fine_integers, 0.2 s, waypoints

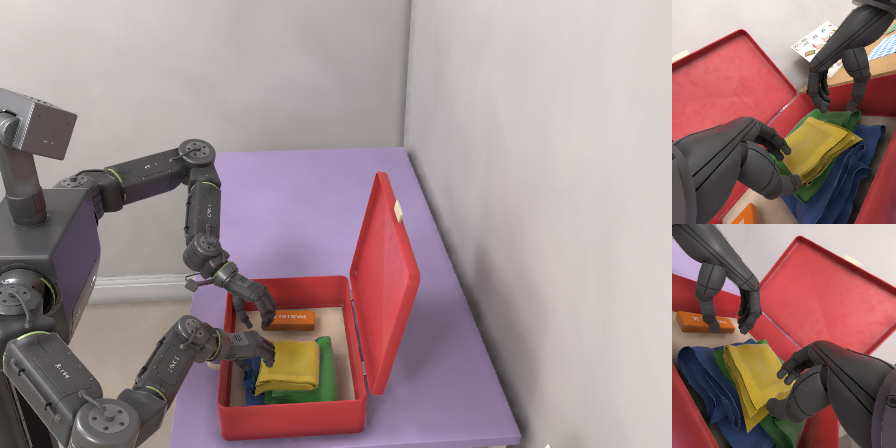R 468 -68 117, 22 24 -95, 88 37 30, 27, tips 13 20 104, 18 59 105, 3 59 105, -11 59 102, -23 61 92. L 465 50 120, 22 -23 -95, -88 36 -29, 27, tips 12 -20 104, 18 -59 105, 4 -60 105, -11 -60 102, -23 -61 92. Base. Camera 585 -1179 1097, 4 86 -51, 100 -4 0
46820,-6849,11712,16541,25536,4965,2680,1258,2002,10413,1776,5938,10538,332,5946,10497,-1073,5927,10200,-2299,6127,9217,46538,4989,12024,-16710,25473,-4952,2694,1224,-1976,10422,1775,-5907,10529,350,-5952,10516,-1088,-5999,10238,-2286,-6123,9197,0,0,0

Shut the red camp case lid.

46619,-7284,13565,16573,25668,4718,2780,1267,1903,10414,1772,5914,10536,337,5879,10492,-1071,5976,10198,-2298,6154,9216,46374,5435,13765,-16804,25579,-4732,2822,1238,-1968,10426,1775,-5998,10529,352,-5971,10513,-1085,-5974,10234,-2288,-6149,9197,4,12,0
